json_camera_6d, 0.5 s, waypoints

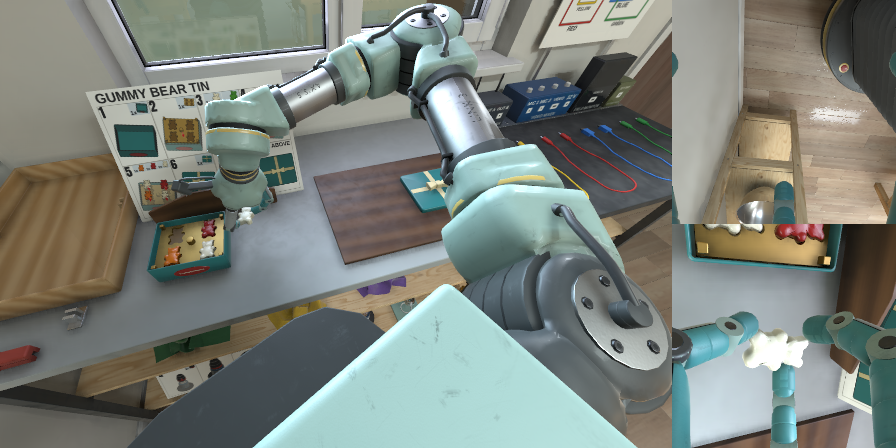R -201 -27 560, -30 41 86, 18 -86 47, 38, tips 0 -29 146, 20 12 145, -25 14 146. L -463 365 158, 0 64 77, 58 -63 52, 142, tips 0 82 147, 71 -41 147, -71 -41 147. Base. Head -37 50. Camera 524, 0 -64 -77
{"right": {"position": [-0.201, -0.027, 0.560], "rotation": [-0.937, -0.297, -0.185, 0.181, -0.865, 0.469], "gripper": 0.038, "thumb": [0.000, -0.029, 0.146], "index": [0.020, 0.012, 0.145], "middle": [-0.025, 0.014, 0.146]}, "left": {"position": [-0.463, 0.365, 0.158], "rotation": [-0.816, -0.445, 0.369, 0.578, -0.628, 0.521], "gripper": 0.142, "thumb": [0.000, 0.082, 0.147], "index": [0.071, -0.041, 0.147], "middle": [-0.071, -0.041, 0.147]}, "base": [0.000, 0.000, 0.000], "head": [-0.652, 0.875]}

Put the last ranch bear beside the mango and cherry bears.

{"right": {"position": [-0.338, -0.006, 0.572], "rotation": [-0.938, -0.210, -0.277, 0.058, -0.881, 0.470], "gripper": 0.023, "thumb": [0.000, -0.026, 0.145], "index": [0.021, 0.012, 0.145], "middle": [-0.021, 0.009, 0.145]}, "left": {"position": [-0.463, 0.365, 0.158], "rotation": [-0.816, -0.445, 0.369, 0.578, -0.628, 0.521], "gripper": 0.142, "thumb": [0.000, 0.082, 0.147], "index": [0.071, -0.041, 0.147], "middle": [-0.071, -0.041, 0.147]}, "base": [0.000, 0.000, 0.000], "head": [-0.651, 0.875]}
